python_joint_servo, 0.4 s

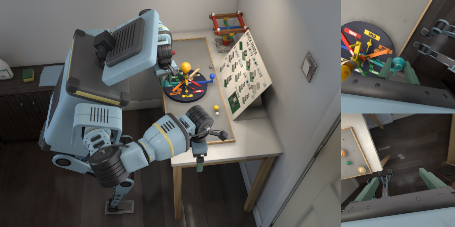R joints 12 124 32 103 123 -91 28, 445 -400 320, 0 0 -100, 0 -100 0, 110. L joints 118 47 -84 132 -89 94 9, 380 171 132, 0 -1 -100, -97 -26 0, 33. Torso joints 356. Base. Camera 309 -994 1299, 5 63 -77, 99 -11 -3
right.servo_j([0.205, 2.156, 0.554, 1.789, 2.143, -1.592, 0.483])
right.gripper.move(0.110)
left.servo_j([2.052, 0.825, -1.464, 2.302, -1.554, 1.632, 0.163])
left.gripper.move(0.033)
torso.move(0.356)
base.move(0.000, 0.000, 0.000)

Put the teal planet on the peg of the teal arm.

right.servo_j([0.207, 2.158, 0.555, 1.785, 2.144, -1.596, 0.481])
left.servo_j([2.023, 1.105, -1.491, 2.409, -1.589, 1.594, -0.011])
left.gripper.move(0.031)
torso.move(0.355)
